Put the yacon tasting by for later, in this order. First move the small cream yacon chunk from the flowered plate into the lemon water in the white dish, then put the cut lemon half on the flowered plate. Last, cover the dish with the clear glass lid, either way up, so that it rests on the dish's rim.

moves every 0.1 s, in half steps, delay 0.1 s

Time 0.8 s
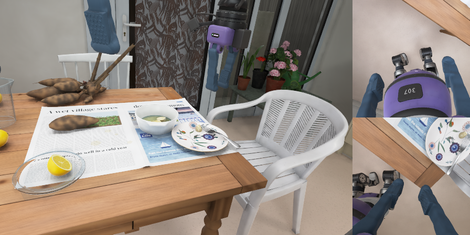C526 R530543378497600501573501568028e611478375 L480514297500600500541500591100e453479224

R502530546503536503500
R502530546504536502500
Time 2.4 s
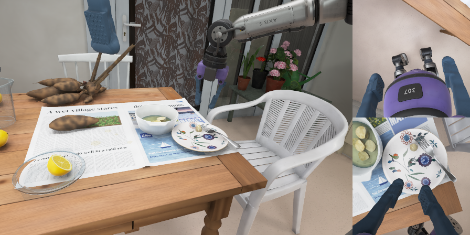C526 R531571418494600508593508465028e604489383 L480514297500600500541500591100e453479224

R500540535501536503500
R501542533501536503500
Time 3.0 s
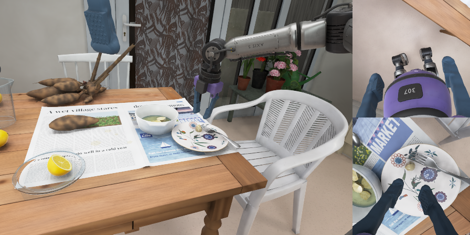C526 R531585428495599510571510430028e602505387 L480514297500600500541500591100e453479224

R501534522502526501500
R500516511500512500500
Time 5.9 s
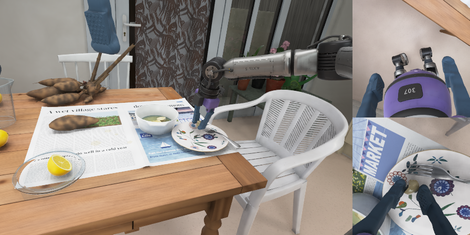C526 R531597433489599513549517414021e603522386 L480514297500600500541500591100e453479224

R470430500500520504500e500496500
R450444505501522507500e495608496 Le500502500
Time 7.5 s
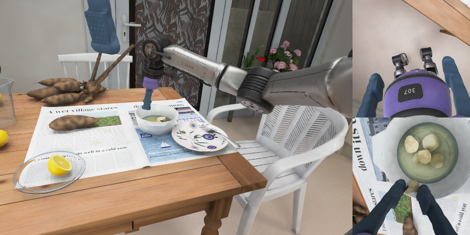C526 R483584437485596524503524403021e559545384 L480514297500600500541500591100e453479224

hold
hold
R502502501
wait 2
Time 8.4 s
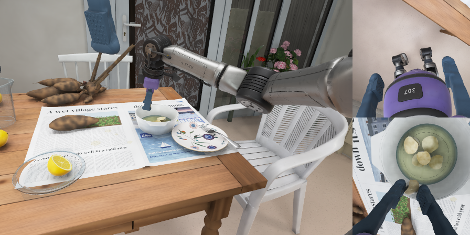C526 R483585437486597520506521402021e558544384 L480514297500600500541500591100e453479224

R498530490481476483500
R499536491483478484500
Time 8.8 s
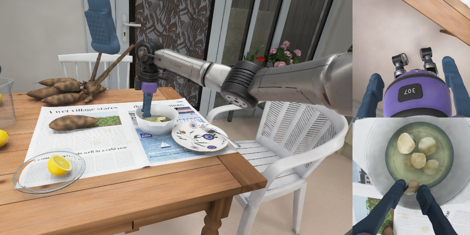C526 R483592435497600504525504403021e547541382 L480514297500600500541500591100e453479224

R499540497
R500524500
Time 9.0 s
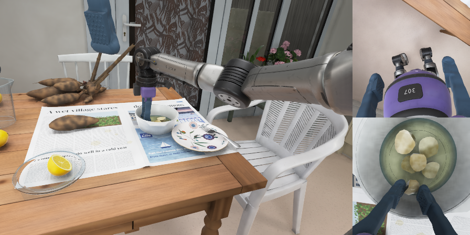C526 R483597434500600500530500405021e543541381 L480514297500600500541500591100e453479224

R500508500
hold
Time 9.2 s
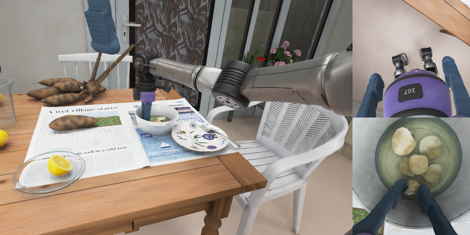C526 R483600434500600500530500405021e542542380 L480514297500600500541500591100e453479224

hold
hold
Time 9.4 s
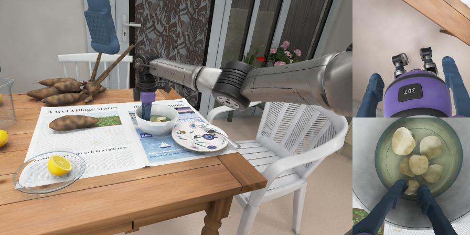C526 R483601434500600500530500405021e542542380 L480514297500600500541500591100e453479224

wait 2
R497498501
hold
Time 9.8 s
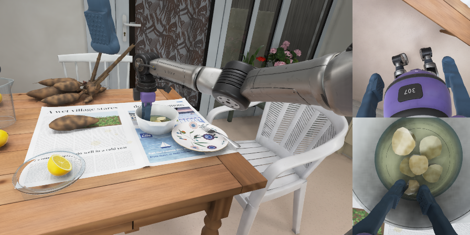C526 R483600434500600500530500405021e542542380 L480514297500600500541500591100e453479224

hold
hold
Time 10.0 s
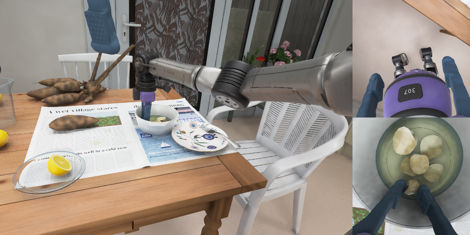C526 R482600434500600500530500404021e542541380 L480514297500600500541500591100e453479224

R502502501500500500511
hold
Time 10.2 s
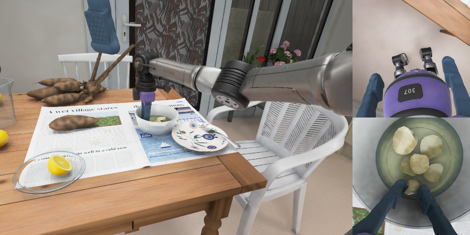C526 R482600434500600500530500405021e542541380 L480514297500600500541500591100e453479224

R500500500
hold
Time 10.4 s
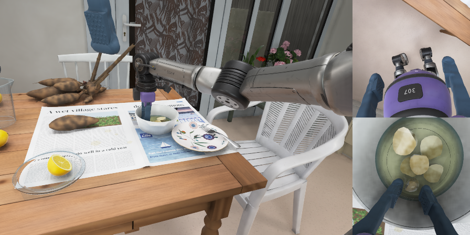C526 R483601434500600500530500405032e542542380 L480514297500600500541500591100e453479224

hold
hold
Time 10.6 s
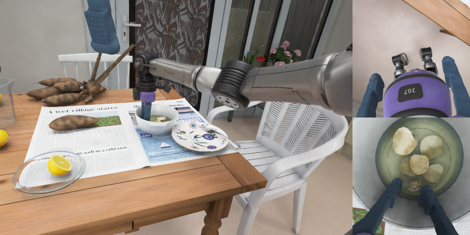C526 R482600434500600500530500404032e542542380 L480514297500600500541500591100e453479224

hold
R500468500
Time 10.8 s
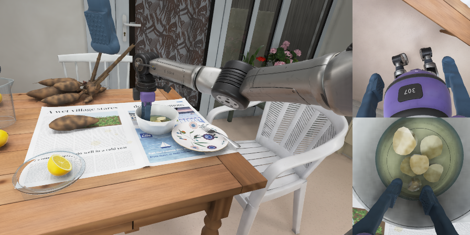C526 R482600434500600500530500405032e542542380 L480514297500600500541500591100e453479224

R500438500
R500426500e507484509
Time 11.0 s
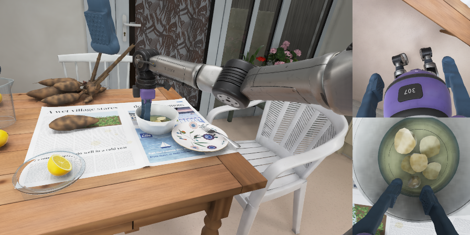C526 R482596434500600500530500404032e542541381 L480515297500600500541500591100e453479224

R501432498
R500460500
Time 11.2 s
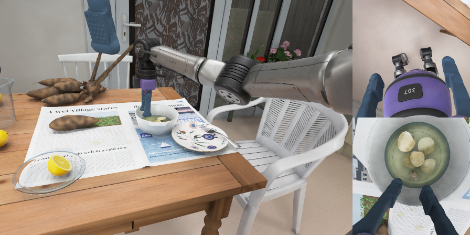C526 R482588434500600500530500405032e543539382 L480515297500600500541500591100e453479224

R502488501
R500500500
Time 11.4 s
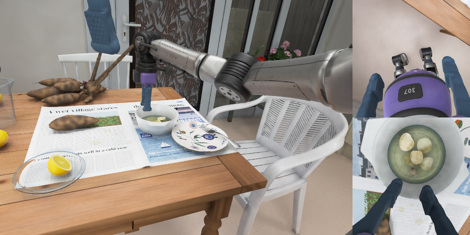C526 R483584434500600500530500404032e544538383 L480514297500600500541500591100e453479224

hold
R495498496500498500539
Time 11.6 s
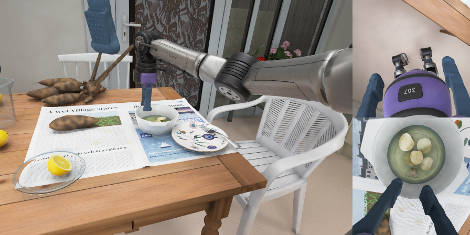C526 R483584434500600500530500404032e544537383 L480514297500600500541500591100e453479224

R481492472
R466484446500496500500
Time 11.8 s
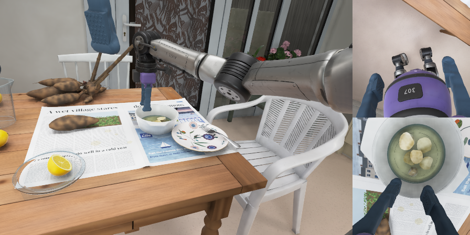C526 R482584433500600500530500405045e543537383 L480514297500600500541500591100e453479224

R455484428500494500500
R447488421498492499500
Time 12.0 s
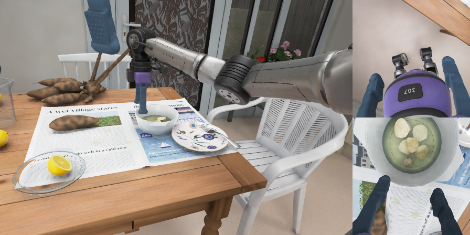C526 R477582426500600501532501405071e544539382 L480514297500600500541500591100e453479224

R446492418498492499500
R447496416500494500500e471520477
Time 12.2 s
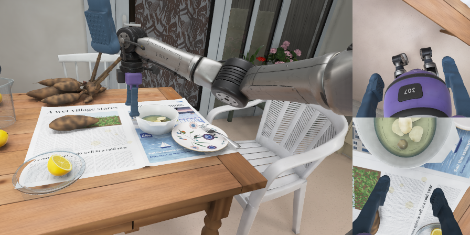C526 R471581417500600500535500406071e542540381 L480514297500600500541500591100e453479224

R447500416500494500500e466520472
R445502415498494499500e465512474
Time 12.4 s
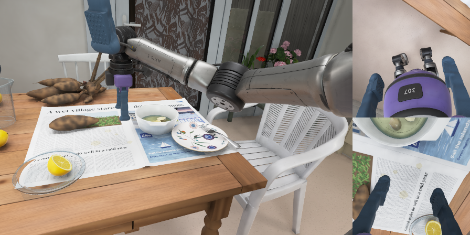C526 R465580408500600501537500407071e539542378 L480514297500600500541500591100e453479224

R444500417500494500500e467500481
R446500418500492500500e466498479
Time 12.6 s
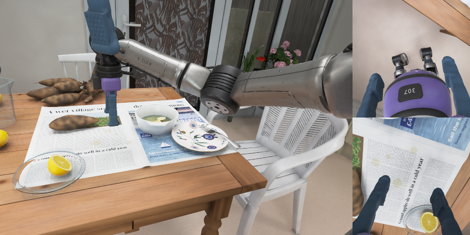C526 R459581399500600500539500408071e535544376 L480515297500600500541500591100e453479224

R446500418497492501500
R447504416497494501500
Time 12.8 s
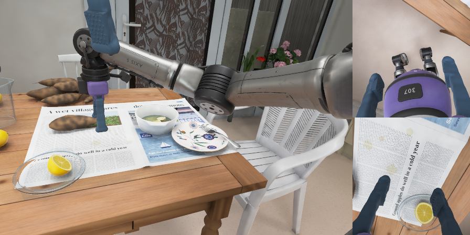C526 R453581390500600500542500409071e531543373 L480514297500600500541500591100e453479224

R447508416500494500500
R446508418500494500500
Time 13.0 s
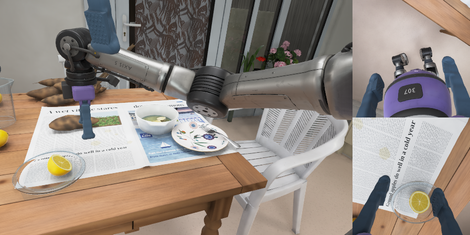C526 R448581380500600500544500410071e526544370 L480514297500600500541500591100e453479224

R450506424500494500500
R458506436499494502500
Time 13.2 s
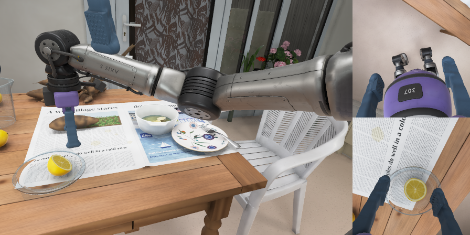C526 R442582371500600500546500411071e521544365 L480514297500600500541500591100e453479224

R476504464
R492502488
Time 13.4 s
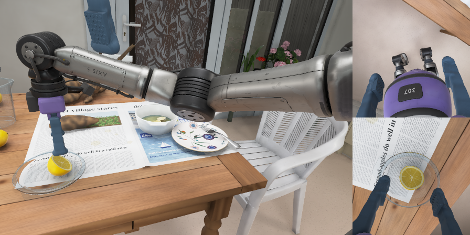C526 R437583365500600500548500412071e517543361 L480514297500600500541500591100e453479224

R500500500500500500500
hold
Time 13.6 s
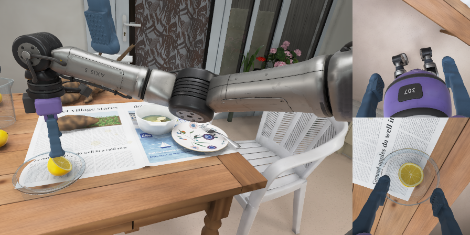C526 R437583364500600500548500412071e516543360 L480514297500600500541500591100e453479224

R500504500
R499528502
R501552503
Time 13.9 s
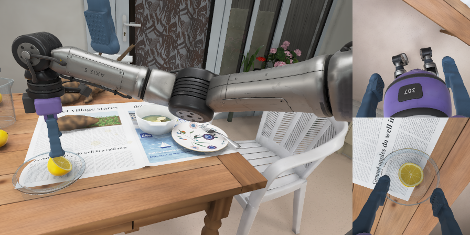C526 R437583364500600500548500412071e516543360 L480514297500600500541500591100e453479224

R502564501e506528487
R500564500
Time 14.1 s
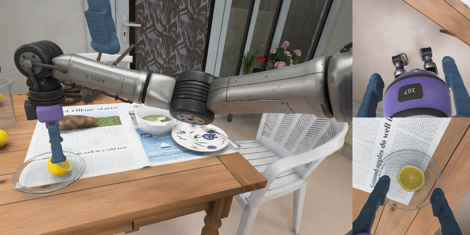C526 R437589365500600500548500412071e516545360 L480514297500600500541500591100e453479224

R498552499
R500536500
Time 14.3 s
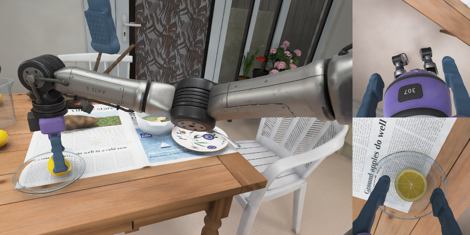C526 R437596365500600500548500412071e517548358 L480514297500600500541500591100e453479224

R500518500
hold
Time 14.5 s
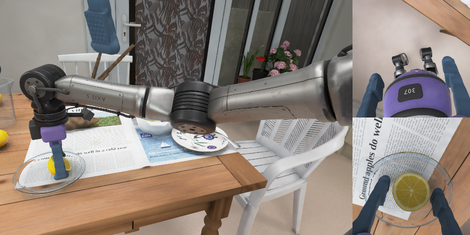C526 R437600365500600500548500412071e517549357 L480514297500600500541500591100e453479224

hold
R500500500500500500480
hold
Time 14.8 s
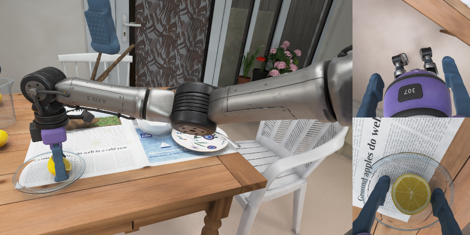C526 R437601365500600500548500412071e517549357 L480514297500600500541500591100e453479224

hold
hold
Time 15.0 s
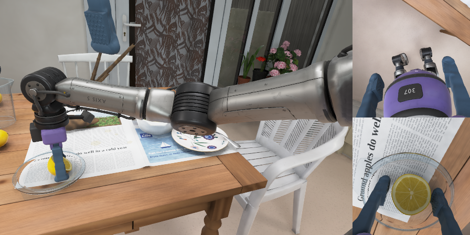C526 R437601365500600500548500412065e517549357 L480514297500600500541500591100e453479224

hold
hold
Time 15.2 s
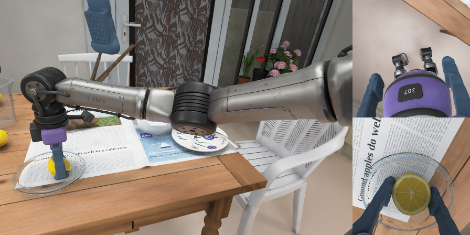C526 R437601365500600500548500412054e517549357 L480514297500600500541500591100e453479224

hold
hold
R500474500
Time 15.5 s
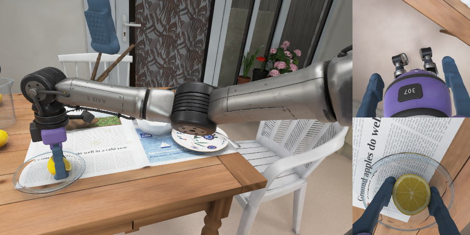C526 R437601365500600500548500412054e517549357 L480514297500600500541500591100e453479224

R502446501
R501418503
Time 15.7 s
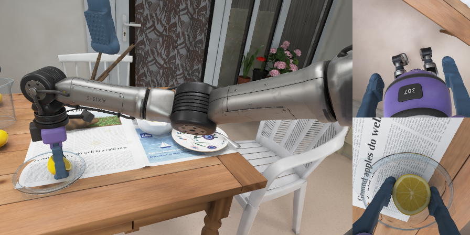C526 R437599365500600500548500412054e517549358 L480515297500600500541500591100e453479224

R507406505
R531418518
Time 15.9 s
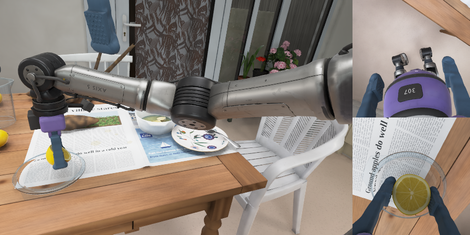C526 R437590365500600500548500412054e517546360 L480514297500600500541500591100e453479224

R561442535e552482561
R580470547e575476578
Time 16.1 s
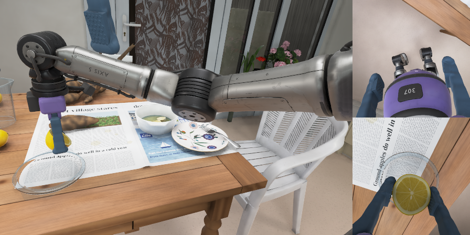C526 R440581367500600500548500412054e518543363 L480514297500600500541500591100e453479224

R591492552e589480575
R595500552e597480568
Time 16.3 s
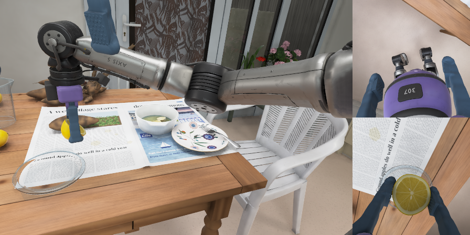C526 R449577372499600501548501412054e527541372 L480514297500600500541500591100e453479224

R595502552e596486554
R594502554
